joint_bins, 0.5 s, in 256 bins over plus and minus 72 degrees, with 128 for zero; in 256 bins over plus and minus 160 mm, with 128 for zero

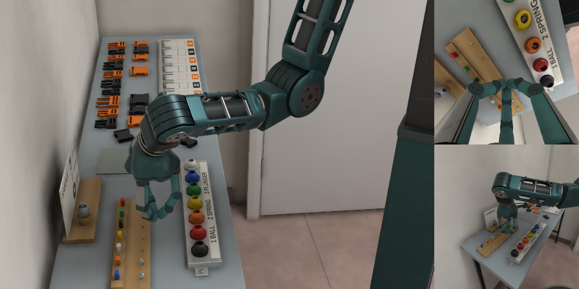R joints -62 13 88 -40 -98 -98, 320 300 65, 0 0 -100, -89 46 0, 2, tips 0 -9 152, 8 4 153, -8 5 152. Torso joints 769. Base. Camera -186 1033 738, 39 -77 -51, -89 -46 0

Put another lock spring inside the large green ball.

153 98 164 132 139 106 0 128 128 128 128 128 128 128 128 128 128 128 128 128
